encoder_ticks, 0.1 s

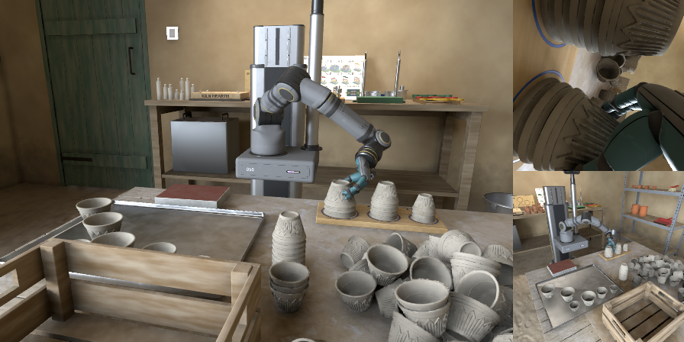R joints -22 62 52 97 72 -99 -110, 413 277 80, 31 -78 -54, 93 37 0, 65, tips 11 1 105, 17 82 106, 3 77 105. Torso joints 242. Base. Camera 1384 247 379, -95 -21 -25, -22 98 0
1794,2756,2638,3152,2866,920,797,65,11,1,105,17,82,106,3,77,105,242,0,0,2048

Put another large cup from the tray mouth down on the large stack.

1862,2709,2687,3173,2929,925,823,69,11,-3,105,17,83,106,3,81,105,242,0,0,2048
